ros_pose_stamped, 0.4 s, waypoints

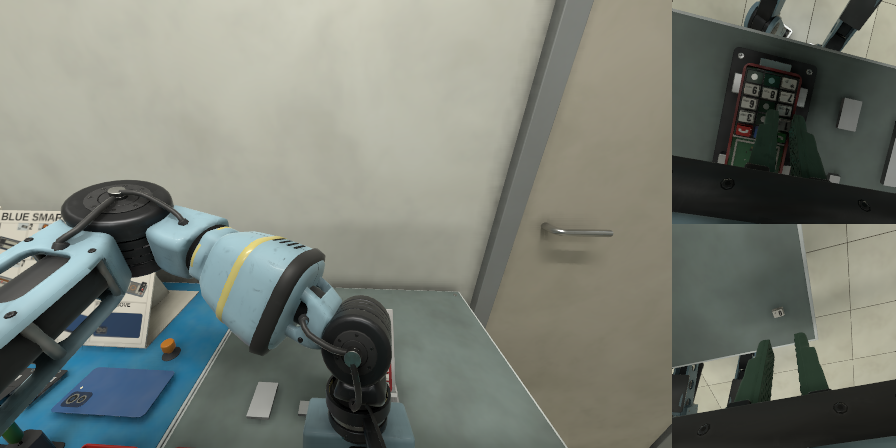R 383 -231 90, 0 0 -100, 33 -94 0, 22. L 335 54 45, -35 -12 -93, -33 95 0, 13. Base. Head 22 22. Camera 231 35 441, 86 35 -38, 37 -93 0
right_pose: {position: {x: 0.3832, y: -0.2306, z: 0.0899}, orientation: {x: -0.986, y: -0.169, z: 0.001, w: 0.000}}
right_gripper: {position: 0.0216}
left_pose: {position: {x: 0.3354, y: 0.0543, z: 0.0445}, orientation: {x: 0.163, y: -0.968, z: 0.030, w: 0.188}}
left_gripper: {position: 0.0127}
base: {forward: 0.0000, left: 0.0000, turn_left: 0.000}
head: {pan: 0.383, tilt: 0.385}

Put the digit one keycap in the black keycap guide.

right_pose: {position: {x: 0.3831, y: -0.2304, z: 0.0897}, orientation: {x: -0.986, y: -0.169, z: 0.001, w: 0.000}}
left_pose: {position: {x: 0.3356, y: 0.0534, z: 0.0431}, orientation: {x: 0.163, y: -0.968, z: 0.030, w: 0.188}}
left_gripper: {position: 0.0096}
base: {forward: 0.0000, left: -0.0003, turn_left: 0.000}
